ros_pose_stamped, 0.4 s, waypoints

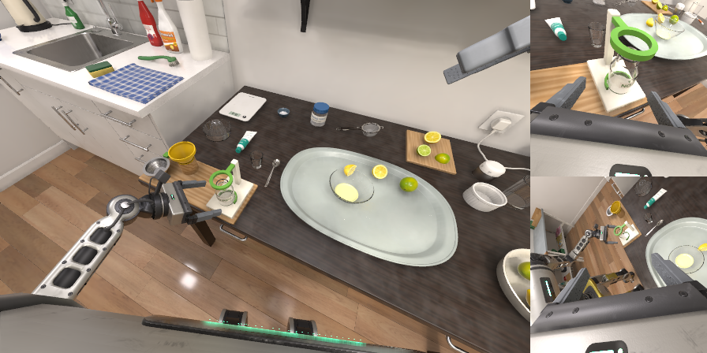R 374 -197 471, 12 73 -68, 74 -52 -43, 110. L 398 209 74, 54 -69 -48, -78 -62 0, 110. Base. Head 6 52. Camera 115 8 567, 61 7 -79, 11 -99 0
right_pose: {position: {x: 0.3742, y: -0.1966, z: 0.4713}, orientation: {x: -0.845, y: -0.353, z: -0.213, w: 0.341}}
right_gripper: {position: 0.1100}
left_pose: {position: {x: 0.3985, y: 0.2087, z: 0.0736}, orientation: {x: 0.775, y: -0.375, z: 0.457, w: 0.222}}
left_gripper: {position: 0.1097}
base: {forward: 0.0000, left: 0.0000, turn_left: 0.000}
head: {pan: 0.106, tilt: 0.909}

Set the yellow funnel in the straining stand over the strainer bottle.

right_pose: {position: {x: 0.3743, y: -0.1967, z: 0.4713}, orientation: {x: -0.845, y: -0.353, z: -0.213, w: 0.340}}
left_pose: {position: {x: 0.4202, y: 0.2919, z: 0.1328}, orientation: {x: 0.850, y: -0.326, z: 0.383, w: 0.159}}
left_gripper: {position: 0.1100}
